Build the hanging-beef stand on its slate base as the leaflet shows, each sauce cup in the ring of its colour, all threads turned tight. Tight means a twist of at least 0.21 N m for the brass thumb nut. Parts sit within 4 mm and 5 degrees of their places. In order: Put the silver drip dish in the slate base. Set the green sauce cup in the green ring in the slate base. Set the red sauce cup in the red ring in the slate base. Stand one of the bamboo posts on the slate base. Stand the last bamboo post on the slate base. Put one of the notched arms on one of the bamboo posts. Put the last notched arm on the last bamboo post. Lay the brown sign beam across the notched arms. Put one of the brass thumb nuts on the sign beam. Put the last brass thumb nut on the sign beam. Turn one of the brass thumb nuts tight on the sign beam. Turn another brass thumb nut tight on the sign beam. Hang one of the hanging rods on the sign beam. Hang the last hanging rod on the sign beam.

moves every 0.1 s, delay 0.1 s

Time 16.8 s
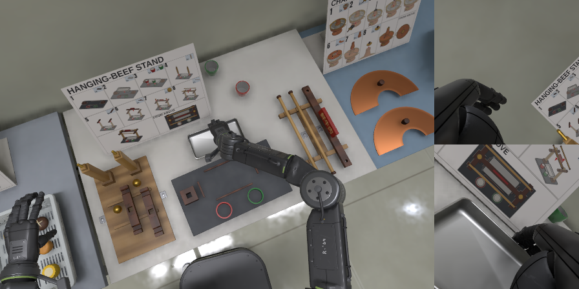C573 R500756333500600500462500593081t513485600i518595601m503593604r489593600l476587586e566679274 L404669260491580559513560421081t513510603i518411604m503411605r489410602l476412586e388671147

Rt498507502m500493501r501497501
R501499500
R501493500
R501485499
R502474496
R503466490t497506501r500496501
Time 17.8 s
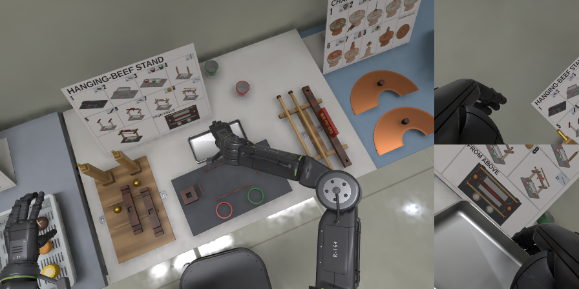C573 R503743323500600501462499592081t513484600i518595601m503593604r490593600l476587586e575668272 L404669260491580559513560421081t513510603i518411604m503411605r489410602l476412586e388671147

R516498443500498500500e530490491
R515505447e523497493
R512510454499498500500
R511513461
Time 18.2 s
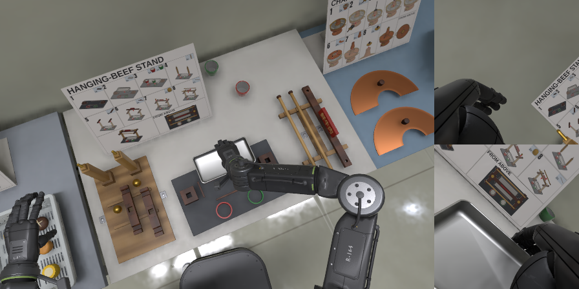C573 R508743306500600501460499592081t513484600i518594601m503593604r490593600l476587586e584666270 L404669260491580559513560421081t513510603i518411604m503411605r489410602l476412586e388671147

R509513469
R507512475499499499500
hold
R503503492
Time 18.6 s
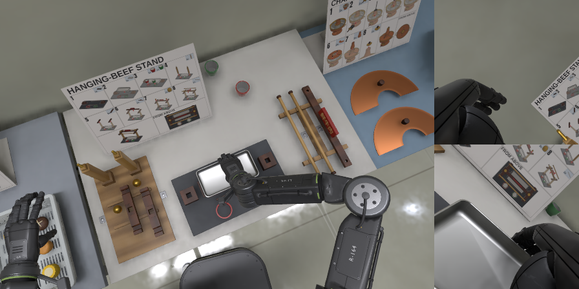C573 R510747298500600501459500591081t513484600i518594601m503593604r490593600l476587586e587668269 L404669260491580559513560421081t513510603i518411604m503411605r489410602l476412586e388671147

Rt498505501m501494501r500495502
R501500498
hold
hold
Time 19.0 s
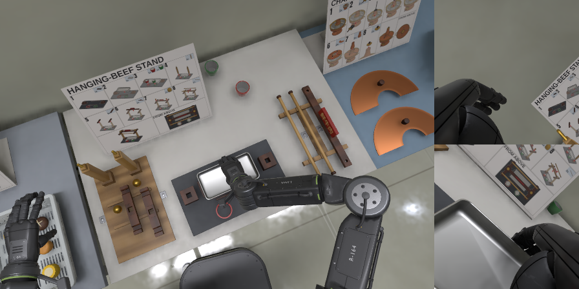C573 R510748297501600500459500591081t513484600i518594601m504593604r490593601l476587586e587669269 L404669260491580559513560421081t513510603i518411604m503411605r489410602l476412586e388671148

R501500499
R501502499500500501500r500494502
R501504499
R501506499499499501500
R501506499499499501500
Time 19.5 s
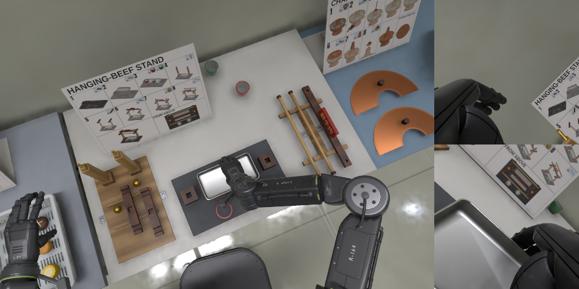C573 R510749297500600500459500591081t513484600i518594601m504593604r490592601l476587586e587670269 L404669260491580559513560421081t513510603i518411604m503411605r489410602l476412586e388671147

R501506499
R501506500
R501506500
R500505500
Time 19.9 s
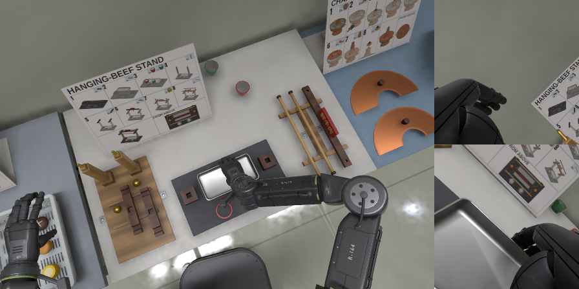C573 R510751297499600499458500591081t513484600i518594601m504593604r490592601l476587586e588672270 L404669260491580559513560421081t513510603i518411604m503411605r489410602l476412586e388671147

R501503499
R501499499
hold
hold
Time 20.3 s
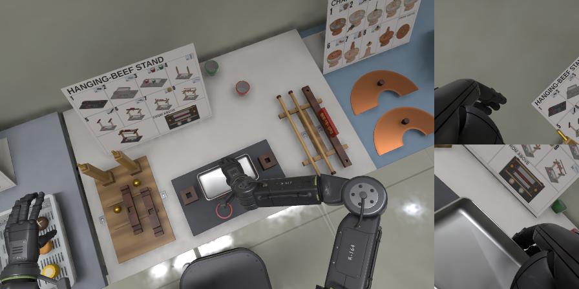C573 R510751297499600500458500591081t513484600i518594601m504592604r489592601l476587586e588672270 L404669260491580559513560421081t513510603i518411604m503411605r489410602l476412586e388671148

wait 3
Rt498504502i500495502m500497501r501496501l501499501
Rt500501500i500499500m500499500r500499500l500500501
Rt500499500i500501500m500501500r500501500l500501499
Rt499499499i500502499m500502499r500502499l500502498
